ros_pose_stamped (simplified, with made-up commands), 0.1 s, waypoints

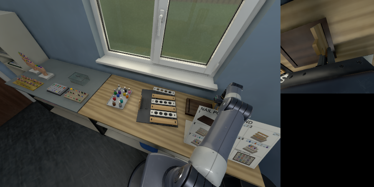R 669 -273 90, -6 0 -100, -3 -100 0, 5. Base. Camera 16 178 810, 63 22 -75, 32 -95 0
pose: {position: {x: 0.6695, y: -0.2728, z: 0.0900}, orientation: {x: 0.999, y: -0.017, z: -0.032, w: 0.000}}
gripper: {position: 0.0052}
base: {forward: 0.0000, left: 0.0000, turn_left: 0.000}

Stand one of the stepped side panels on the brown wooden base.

pose: {position: {x: 0.6697, y: -0.2735, z: 0.0726}, orientation: {x: 0.999, y: -0.017, z: -0.028, w: 0.002}}
gripper: {position: 0.0002}
base: {forward: 0.0002, left: 0.0007, turn_left: 0.000}
